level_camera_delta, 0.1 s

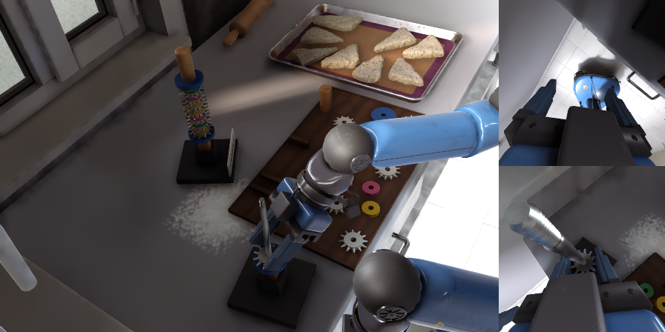R -43 692 468, -61 74 -28, -41 0 91, 48. L 104 736 293, 0 100 0, 14 0 99, 94. Base. Camera 818, -7 72 69, 99 10 0

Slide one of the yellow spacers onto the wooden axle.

R500500500 L500500500 B500500500
